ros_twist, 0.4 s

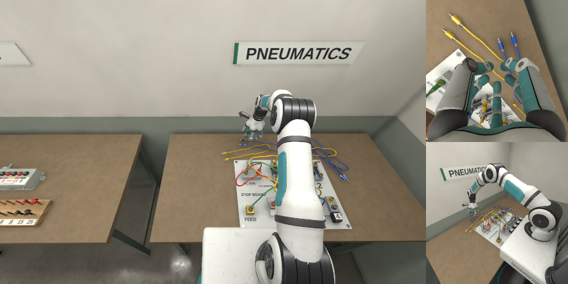R 735 -39 133, 2 10 -99, 6 -99 -10, 32, tips 0 -24 147, 23 -8 147, 14 19 147, -14 20 147, -23 -7 146. Base. Camera 22 187 933, 64 0 -77, 0 -100 0

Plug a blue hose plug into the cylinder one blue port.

twist: {linear: {x: 0.020, y: 0.010, z: -0.089}, angular: {x: 0.05, y: 0.08, z: -0.26}}
gripper: {position: 0.032}
thumb: {thumb_x: 0.000, thumb_y: 0.000, thumb_z: 0.000}
index: {index_x: 0.000, index_y: 0.000, index_z: 0.000}
middle: {middle_x: 0.000, middle_y: 0.000, middle_z: 0.000}
ring: {ring_x: 0.000, ring_y: 0.000, ring_z: 0.000}
little: {little_x: 0.000, little_y: 0.000, little_z: 0.000}
cmd_vel: {linear: {x: 0.000, y: 0.000}, angular: {z: 0.000}}
